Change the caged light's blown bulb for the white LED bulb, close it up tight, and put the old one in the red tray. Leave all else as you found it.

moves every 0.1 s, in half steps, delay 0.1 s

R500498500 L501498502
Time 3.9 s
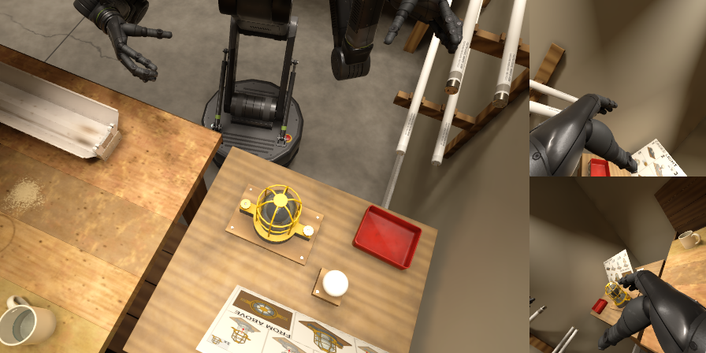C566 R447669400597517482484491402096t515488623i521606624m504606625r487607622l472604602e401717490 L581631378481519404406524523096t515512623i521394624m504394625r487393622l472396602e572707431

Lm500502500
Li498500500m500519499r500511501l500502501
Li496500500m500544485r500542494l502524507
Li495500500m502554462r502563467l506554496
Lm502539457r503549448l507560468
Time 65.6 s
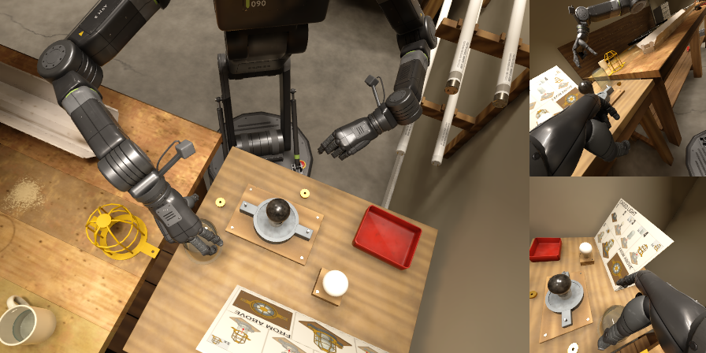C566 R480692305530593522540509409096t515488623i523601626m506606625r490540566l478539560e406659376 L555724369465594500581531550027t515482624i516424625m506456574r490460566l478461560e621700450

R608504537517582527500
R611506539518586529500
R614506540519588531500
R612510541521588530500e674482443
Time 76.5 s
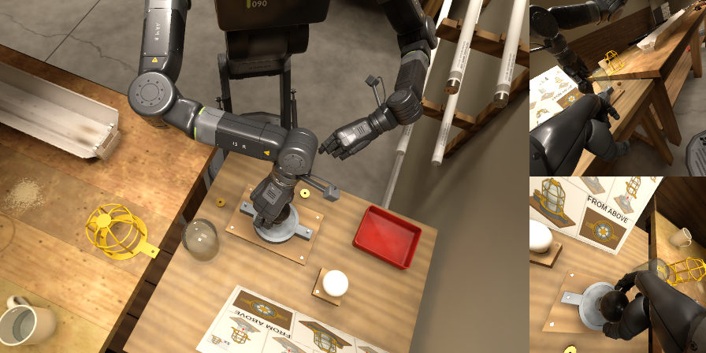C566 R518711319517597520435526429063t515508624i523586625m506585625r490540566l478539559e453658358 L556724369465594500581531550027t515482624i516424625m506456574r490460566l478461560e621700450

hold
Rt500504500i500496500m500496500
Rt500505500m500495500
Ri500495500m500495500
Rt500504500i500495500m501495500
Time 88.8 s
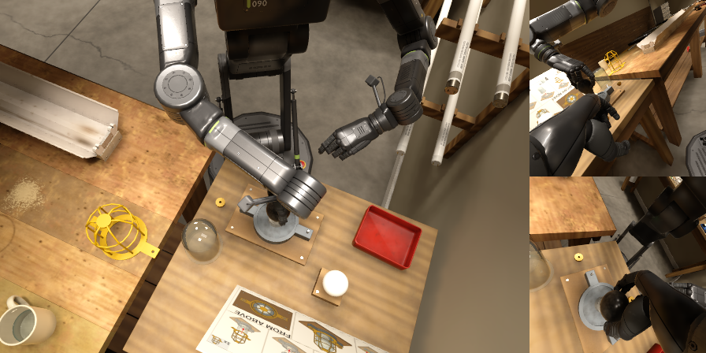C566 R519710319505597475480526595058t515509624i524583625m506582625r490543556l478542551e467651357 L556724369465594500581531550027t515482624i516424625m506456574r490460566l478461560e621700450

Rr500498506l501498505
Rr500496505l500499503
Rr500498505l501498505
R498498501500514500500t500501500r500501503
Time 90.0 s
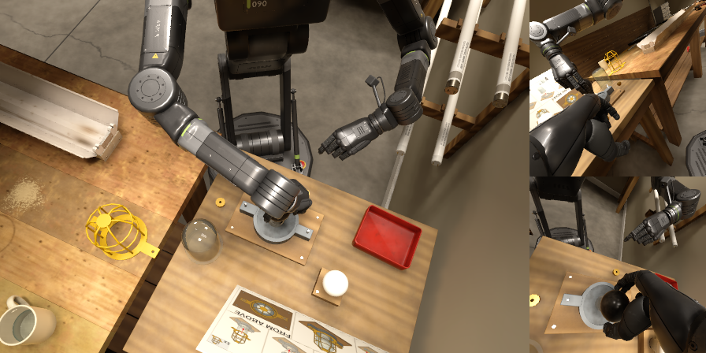C566 R519710319479596484576527560063t515508624i524586625m506586625r490540566l479539560e455654357 L556724369465594500581531550027t515482624i516424625m506456574r490460566l478461560e621700450

R500498496499622498500e440496506
R501498497499620498500
R498498497501618497500
R497498499501616497500
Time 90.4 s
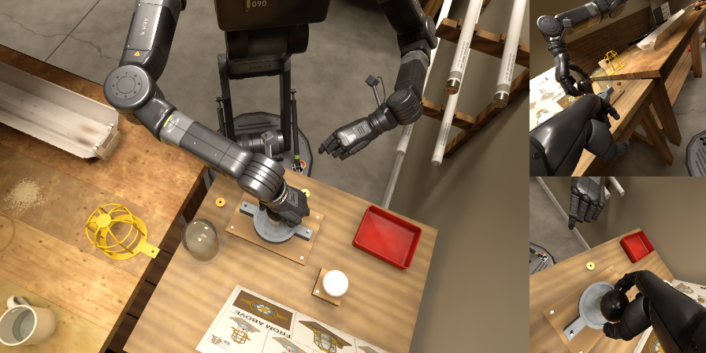C566 R519710319474596503595527486063t515508624i524586625m506586625r490540566l479539560e443654358 L556724369465594499581531550027t515482624i516424625m506456574r490460566l478461560e621700450

R496498498500616500500
R496496498500616500500e494486499
R496496498500618500500
R494498499499620498500
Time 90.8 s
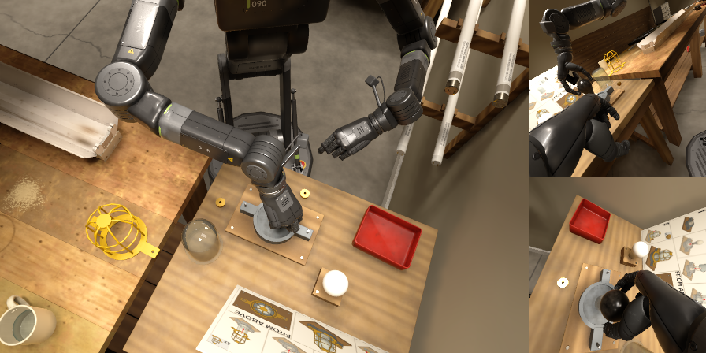C566 R518710318484596521558526423063t515508624i524586625m506586625r490540566l479539560e439653358 L556724369465594500581531550027t515482624i516424625m506456574r490460566l478461560e621700450

R496498500500622500500
R494498501500624500500
R495498503500622500500e551508494
R493500504500612500500
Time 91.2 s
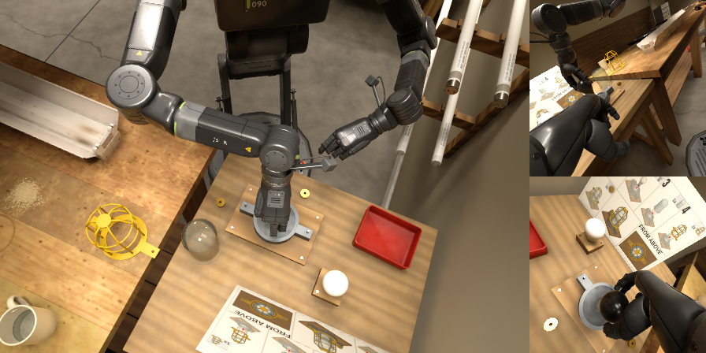C566 R518710318505597526484526405063t515508624i524586625m506586625r490540566l479539560e444653357 L556724369465594500581531550027t515482624i516424625m506456574r490460566l478461560e621700450

R496498505500590500500
R496498505501562502500
R498498504501530502500
hold
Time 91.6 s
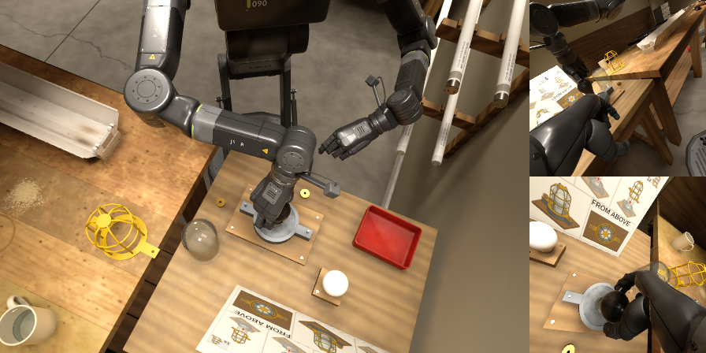C566 R518710318517597519437526427063t515508624i524586625m506586625r490540566l479539560e452655357 L556724369465594500581531550027t515482624i516424625m506456574r490460566l478461560e621700450

hold
Rt500502500i500498500m500498500
Rt500505500i500495500m500495500
Rt500505500i500495500
Rt500505500i500495500m500495500
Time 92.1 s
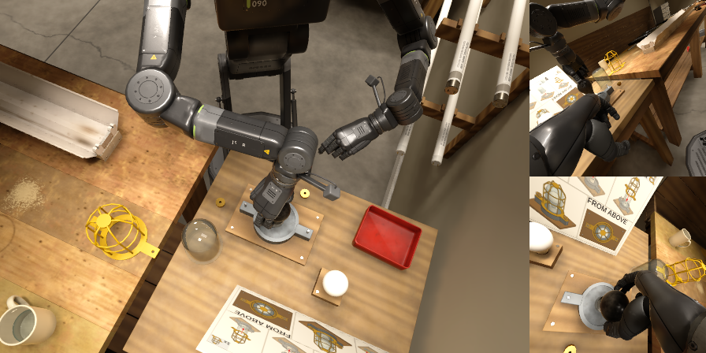C566 R518710318517597519435526428057t515511624i524583625m506582625r490540566l479539560e453656357 L556724369465594500581531550027t515482624i516424625m506456574r490460566l478461560e621700450

Rt500499500i500495500m500499500
Rt500503500i500499500m500499500
Rt501510499i499496499m500496499r500500498l500500498
Rt501518498i499494499m500493498r500500497l501500497
R497498502500498500500t501518498i499492499m500492498r500500497
R498498501500482500500t501519497i499490499m500490498r500500497l501501497e490492499
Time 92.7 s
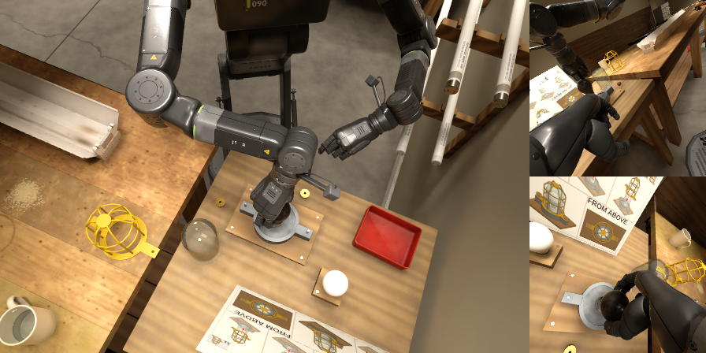C566 R518710318517597519435526428053t515513624i524580625m506580625r490540564l479539558e453655357 L556724369465594500581531550027t515482624i516424625m506456574r490460566l478461560e621700450

R498498501500462500500r500500497
R500498500500436500500r500500497l500500498
R500498500499414498500t501518498r500500497l500500498
R500498500499402498500e459488502
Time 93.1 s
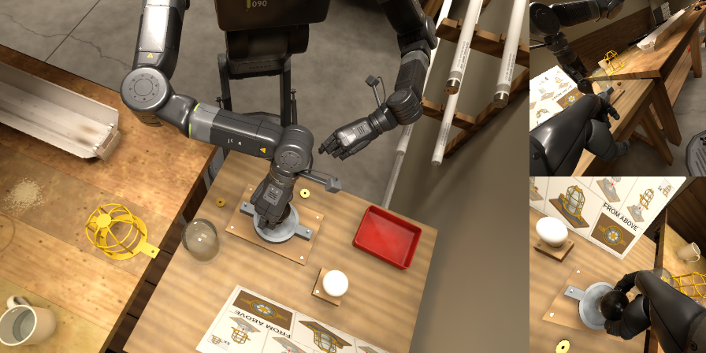C566 R519710319512597523454526415052t515513624i524580625m506580625r490540561l479540555e450654357 L556724369465594500581531550027t515482624i516424625m506456574r490460566l478461560e621700450

R501498502500400500500r500501498l500501498
R502498503500400500500
R502498503500400500500
R502498503499398498500r500501498l500501498
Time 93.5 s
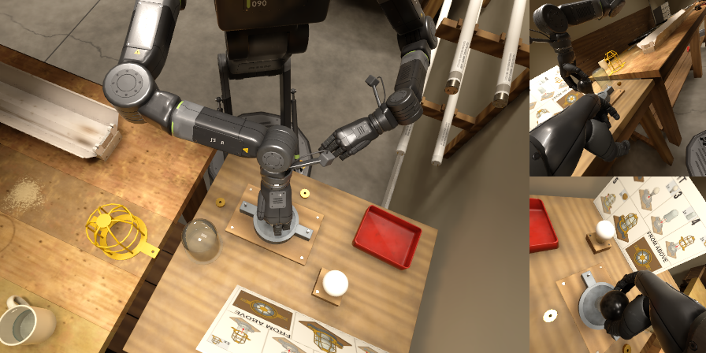C566 R519710318495596526515527405052t515513624i524580625m506580625r490541558l479541553e442652358 L556724369465594500581531550027t515482624i516424625m506456574r490460566l478461560e621700450

R500498504500398500500e485496502
R501498506500400500500
R501498506500400500500r499502499
R500498507500400500500
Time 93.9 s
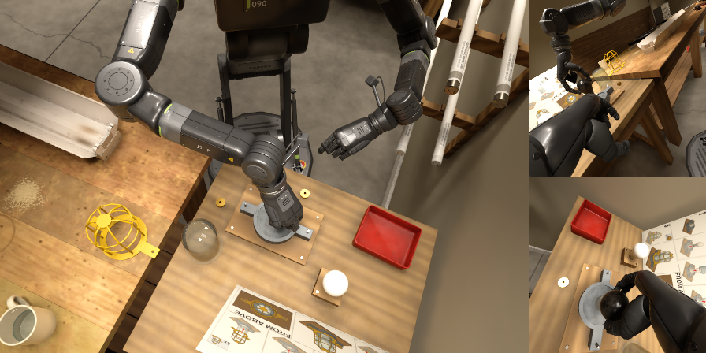C566 R519710318480596517572527436052t515513624i524580625m506580625r490541556l478542551e439652358 L556725369465594500581531550027t515482624i516424625m506456574r490460566l478461560e621700450

R500498507501400497500
R497498507500400500500
R497498507500398500500
R497498507500398500500e545496493
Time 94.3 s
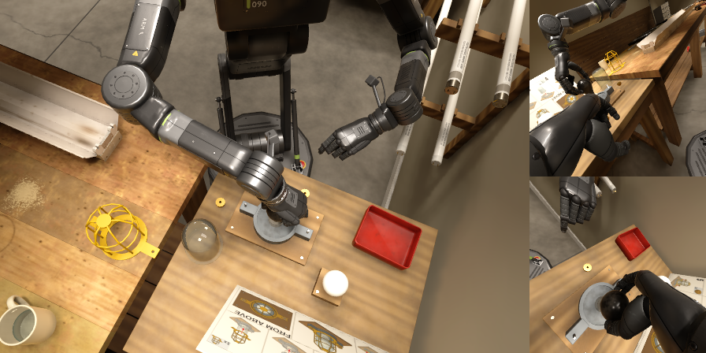C566 R519710319474596502596526495052t515513624i524580625m506580625r490543556l478542551e443654358 L556724369465594500581531550027t515482624i516424625m506456574r490460566l478461560e621700450

R497498507500400500500
R494498506500398500500
R494498506500400500500
R493498504500398500500
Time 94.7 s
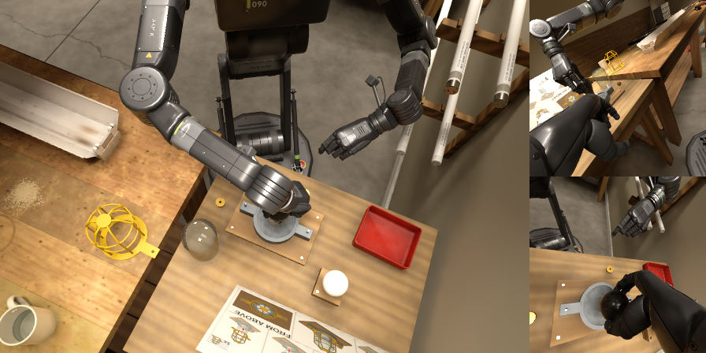C566 R519710319479596485578526557052t514513624i524580625m506580625r490543556l478542551e452654357 L556724369465594499581531550027t515482624i516424625m506456574r490460566l478461560e621700450

R493498504500398500500
R493498504500398500500e551482499
R492498503500402500500
R494496501500416500500
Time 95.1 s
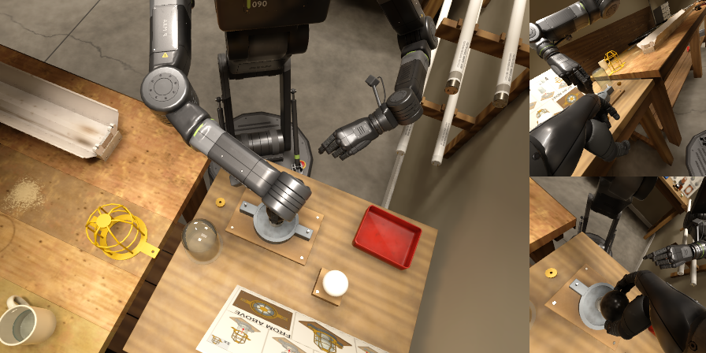C566 R519710319493597475525526593052t514513624i524580625m506580625r490543556l478542551e462652356 L556724369465594500581531550027t515482624i516424625m506456574r490460566l478461560e621700450

R496496500500436500500
R497494502500464500500
R497490502500484500500
R497482502
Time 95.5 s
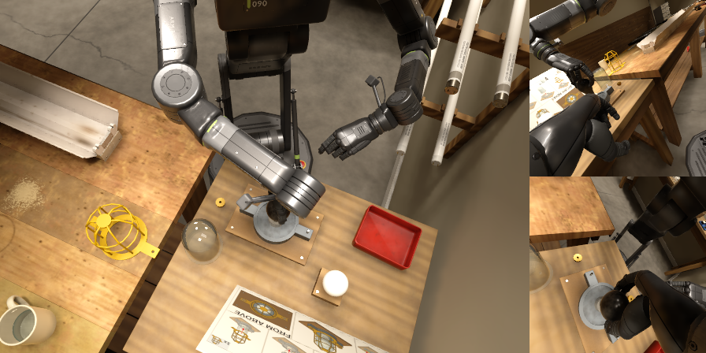C566 R518709319505597474481526595052t514513624i524580625m506580625r490543556l478542551e466650357 L556724369465594500581531550027t515482624i516424625m506456574r490460566l478461560e621700450

R498476501
R498468501
R498462501
R498460501
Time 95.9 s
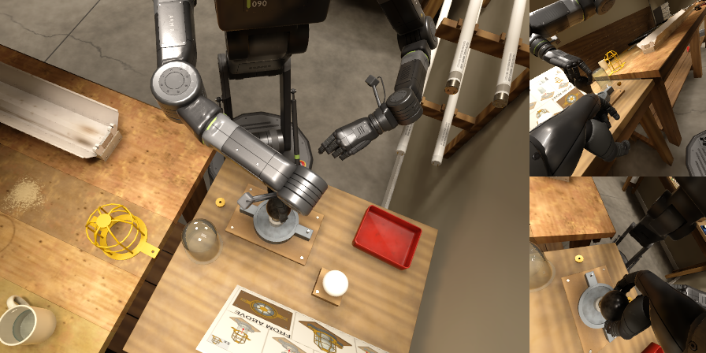C566 R518705319505597474479526594052t514513624i524580625m506580625r490543556l478542551e466648356 L556724369465594500581531550027t515482624i516424625m506456574r490460566l478461560e621700450

R498466504
R498476504
hold
hold
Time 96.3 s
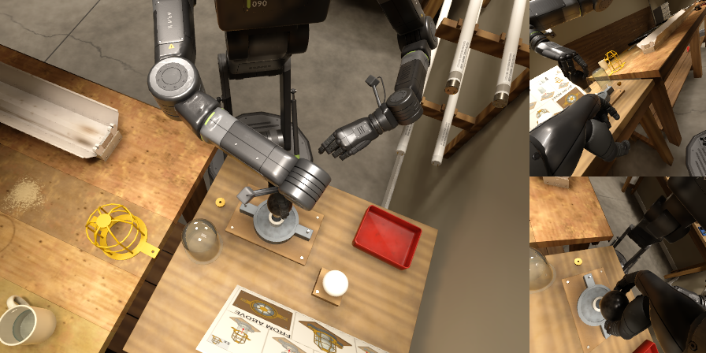C566 R518699319506597474479526594052t514513624i524580625m506580625r490543556l478542551e465646356 L556724369465594500581531550027t515482624i516424625m506456574r490460566l478461560e621700450

hold
R498474501e503480498
R498450501500504500500e499460498
R503436501500524500500e502452499 Le503496498
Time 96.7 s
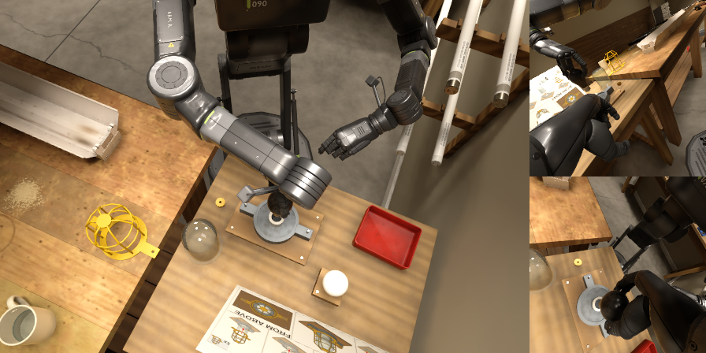C566 R519696319505597475480526594052t514513624i524580625m506580625r490543556l478542551e466645356 L556724369465594500581531550027t515482624i516424625m506456574r490460566l478461560e621700450

R508446502501548502500e503466501
R514462500502576503500
R520486497504596502500
R524496497505608504500
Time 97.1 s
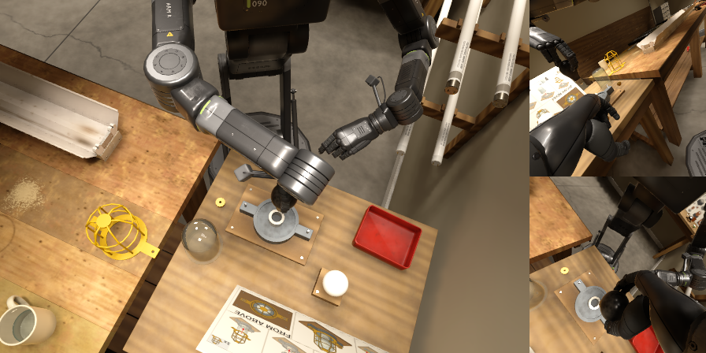C566 R521687319494597475514525596052t514513624i524580625m506580625r490543556l478542551e466637356 L556724369465594499581531550027t515482624i516424625m506456574r490460566l478461560e621699450

R530498495507610503500e488508500
R542498495508610502500e494506499 Le499500498
R550496493512608500500
R556502491514608500500
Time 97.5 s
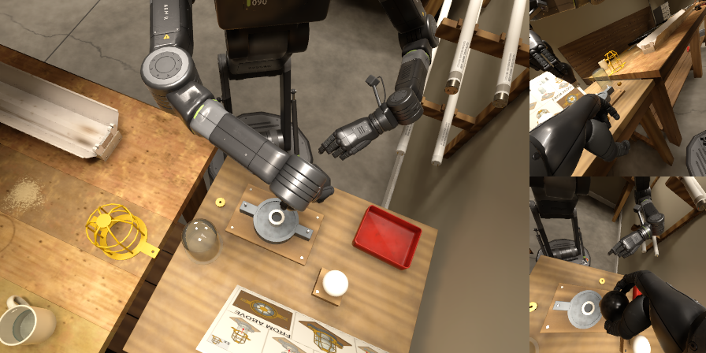C566 R527687318479597491575522562052t514513624i524580625m506580625r490543556l478542551e465639356 L556725369465594499581531550027t515482624i516424625m506456574r490460566l478461560e621698450

R559496489515608498500
R566498489515610493500
R574498490516610488500e487504498
R581498490517608485500e491496501
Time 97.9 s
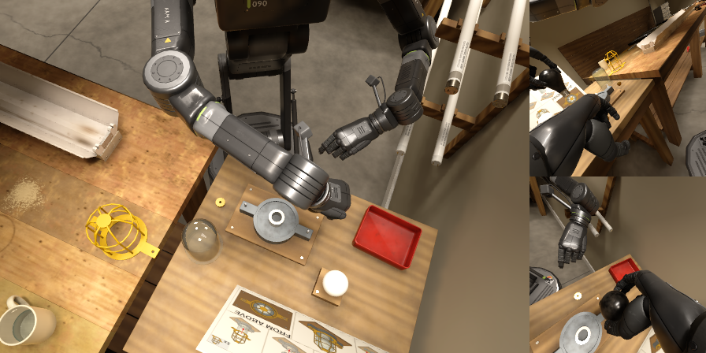C566 R540687317483597517598517498052t514513624i524580625m506580625r490543556l478542551e465641356 L556724369465594500581531550027t515482624i516424625m506456574r490460566l478461560e621699450

R583498489516606483500
R585498492512600481500
R586496494508594479500
R585498497504588476500e524496504
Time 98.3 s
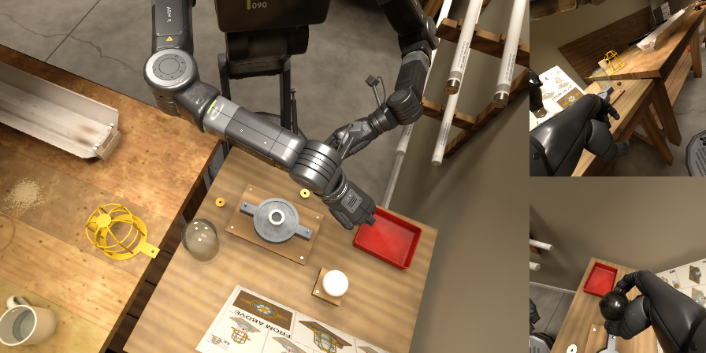C566 R558688315511595529576511436052t514513624i524580625m506580625r490543556l478542551e465640356 L556724369465594499581531550027t515482624i516424625m506456574r490460566l478461560e622700449

R586500498500584474500e541514505
R591502498498584473500e560538512
R596506499496586474500e585542523
R596518499496584474500e605538533
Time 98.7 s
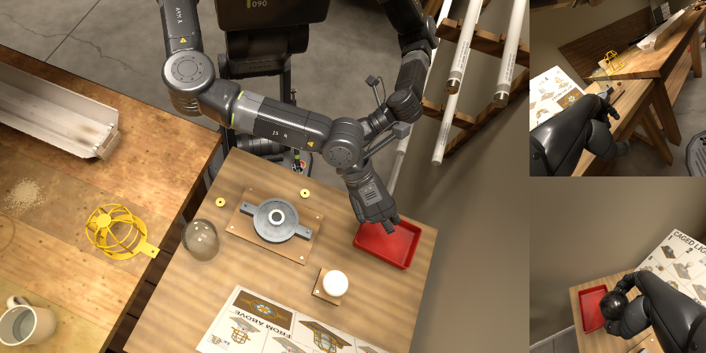C566 R576688313540590516530503405052t514513624i524580625m506580625r490543556l478542551e472642357 L556724369465594500581531550027t515482624i516424625m506456574r490460566l478461560e621699450

R574548501495564480500e591548537
R542574502495538489500
R513580502497518495500
R500558500499506498500
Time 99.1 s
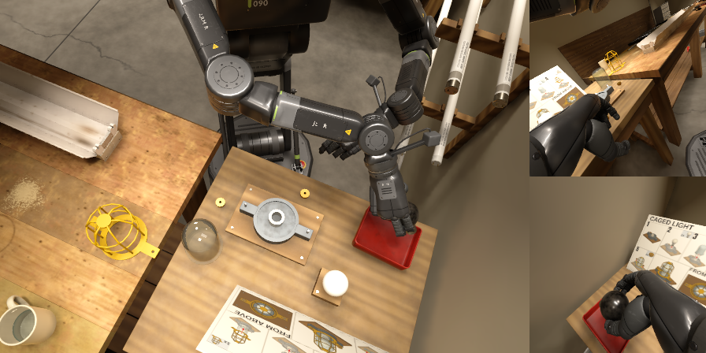C566 R590698313552585496492500400052t514513624i524580625m506580625r490543556l478542551e489651363 L556725369465594500581531550027t515482624i516424625m506456574r490460566l478461560e621699450

R496530500
R498510504
hold
hold
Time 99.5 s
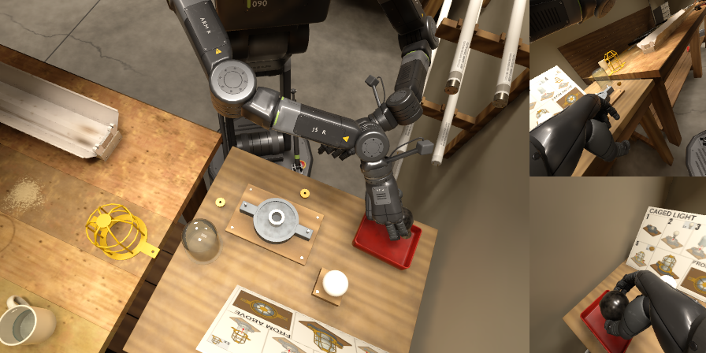C566 R590704312553585496491500400052t514513624i524580625m506580625r490543556l478542551e491656365 L556724369465594500581531550027t515482624i516424625m506456574r490460566l478461560e621699449

R498500501
R497516499500502500500
R499538498
R499556498500502500500
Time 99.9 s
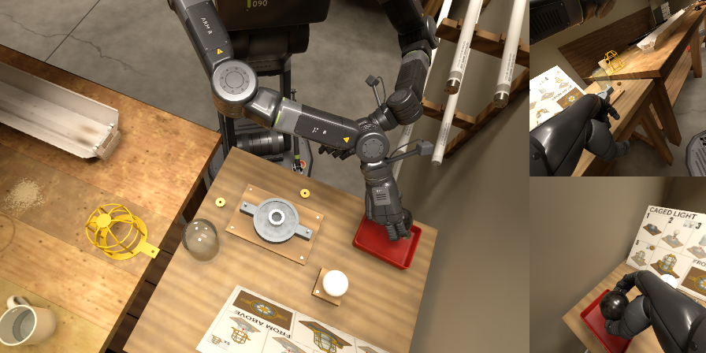C566 R590706312553585495491500400052t514513624i524580625m506580625r490543556l478542551e491657365 L556724369465594500581531550027t515482624i516424625m506456574r490460566l478461560e621699450

R499566498
R496562500499502498500e517528516
R492554503
R489544502
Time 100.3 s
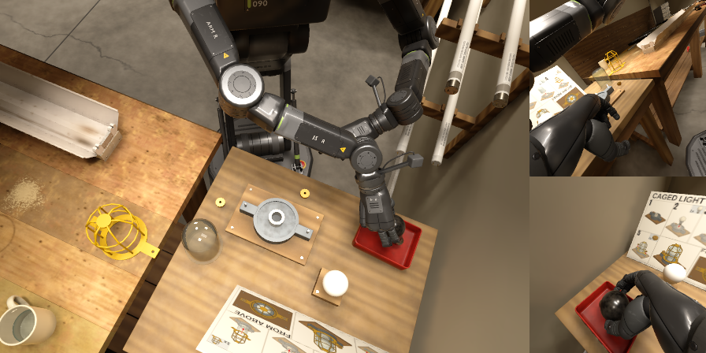C566 R590719312553585495490500401052t514513624i524580625m506580625r490543556l478542551e494663369 L556724369465594500581531550027t515482624i516424625m506456574r490460566l478461560e621699449

R489544502
R489542502
R490540504
R495534503t502519497m500493499
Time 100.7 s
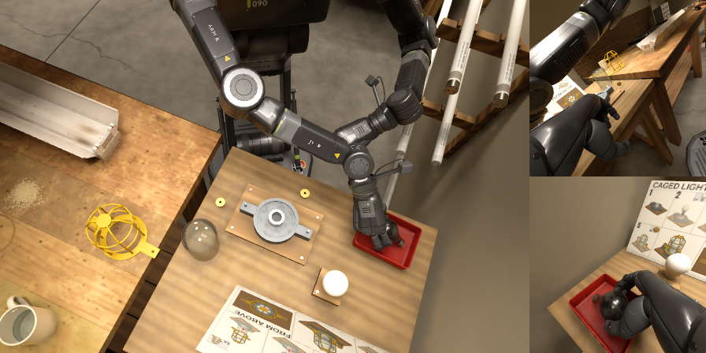C566 R588728312553584494489500401051t515513624i524580625m506578625r490543556l478542551e495667370 L556724369465594499581531550027t515482624i516424625m506456574r490460566l478461560e621699449

R497524502
hold
R497502502
hold
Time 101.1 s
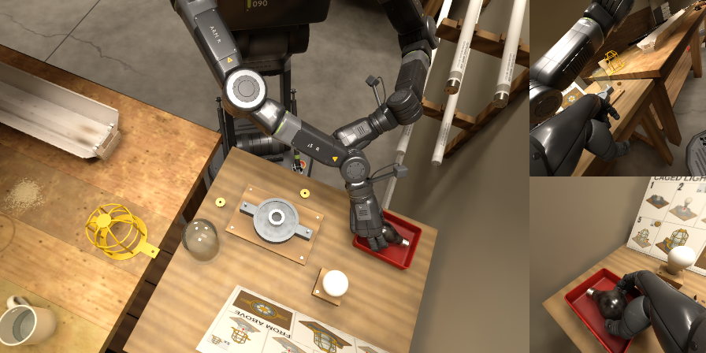C566 R588732312553584494489500401051t515514624i524580625m506579626r490543556l478542551e496670372 L556724369465594499581531550027t515482624i516424625m506456574r490460566l478461560e621699449

hold
Rt501509499i500495500m500496499
Rt501500500i500499500m500499500
Rt500499500i500501500m500501500
Rt500499500i500502500m500502500
Rt500499500i500502500m500503500
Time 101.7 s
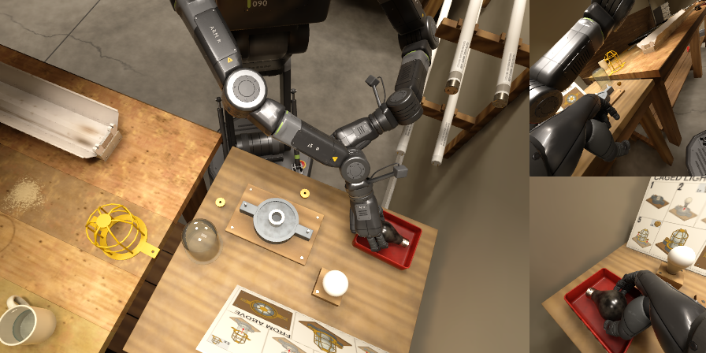C566 R588732312553585494489500401054t516512624i524581625m506579626r490543556l478542551e496670372 L556724369465594500581531550027t515482624i516424625m506456574r490460566l478461560e621699449

Rt500498500i500503500m500503500
Rt500497500i500503500m500503500
Ri500501500m500503500r500499502l500499501
Rr501496503l501498505
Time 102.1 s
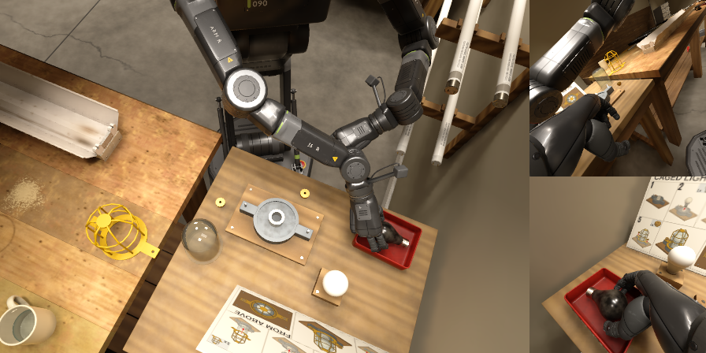C566 R588732312553585495489500401059t516510624i524585625m506583626r490543556l478542551e496670372 L556724369465594500581531550027t515482624i516424625m506456574r490460566l478461560e621699449

Rr500497503
Rr500500502
Rr500500501l500500501
Rr500500501
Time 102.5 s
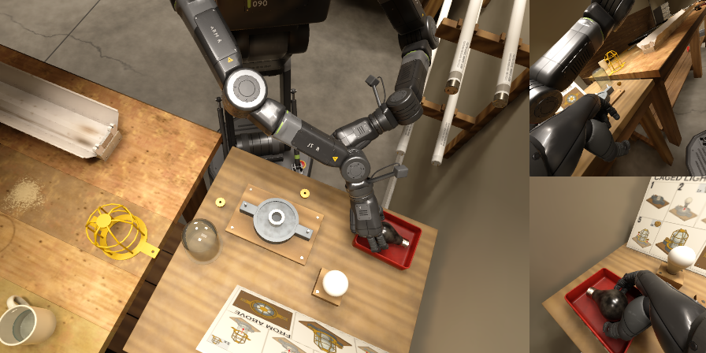C566 R588732312553585494489500401061t515508624i524585625m506584626r490540560l478540555e496670372 L556724369465594500581531550027t515482624i516424625m506456574r490460566l478461560e621699449

Rm500501499r500500501
hold
Rr500501501
R497494502m500501500
R497476502
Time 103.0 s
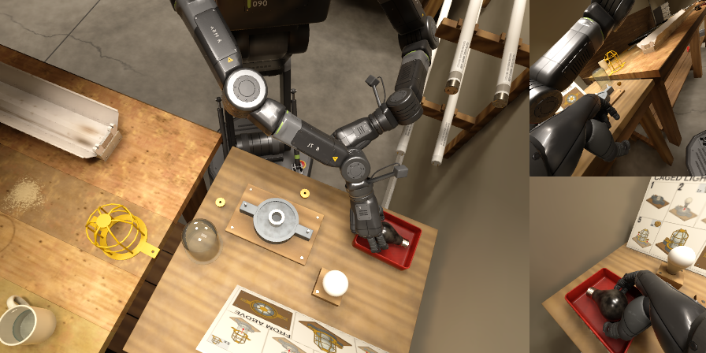C566 R588732312553585494489500401061t515508624i524585625m506585625r490541561l478540555e496670372 L556724369465594500581531550027t515482624i516424625m506456574r490460566l478461560e621699449

R498452501r500500501
R498432501t500501500m500500501r500500502l500500502
R497420502l501499502
R497404502m500499500r500500502l501499503
